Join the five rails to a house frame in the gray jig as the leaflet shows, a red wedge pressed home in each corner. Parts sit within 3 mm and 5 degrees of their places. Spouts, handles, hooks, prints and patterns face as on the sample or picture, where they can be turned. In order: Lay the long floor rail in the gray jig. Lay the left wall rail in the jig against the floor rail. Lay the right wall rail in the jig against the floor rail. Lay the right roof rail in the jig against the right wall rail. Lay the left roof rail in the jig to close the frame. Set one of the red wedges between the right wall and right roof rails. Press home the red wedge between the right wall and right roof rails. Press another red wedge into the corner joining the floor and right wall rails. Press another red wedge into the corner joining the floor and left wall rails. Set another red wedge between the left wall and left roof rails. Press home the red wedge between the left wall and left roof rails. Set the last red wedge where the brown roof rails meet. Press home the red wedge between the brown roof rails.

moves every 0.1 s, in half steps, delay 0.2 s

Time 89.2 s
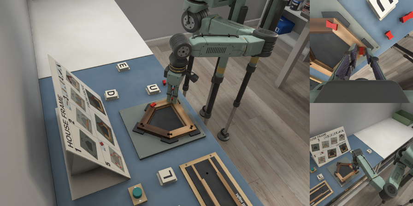C545 R528672431500600500538500592025e613622459

R488450553501476498503
R484468570500468500500
R480488577502464501504e499470508
R480500584502462501500
R480502584502462501500
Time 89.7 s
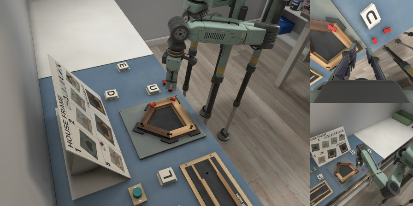C545 R524662446500600500514500599030e613614461

R480510584502462501500
R480518576502464501500e485472500
R485532554502476501500
R494542525502488501503
R497542510
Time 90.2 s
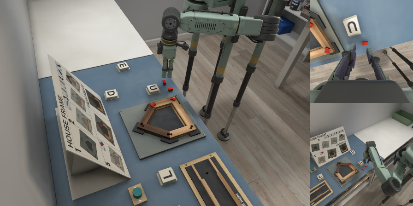C545 R520666464500600499487501599030e610607461

R499532502
R500520500
R500512500
R498506499
R500504500
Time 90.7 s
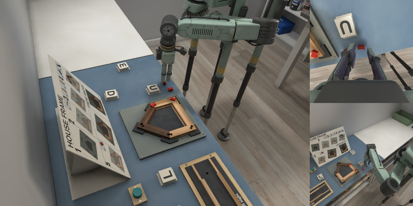C545 R520674465500600500485500599033e610611460

hold
R500500500
hold
hold
R500508500
R502516501
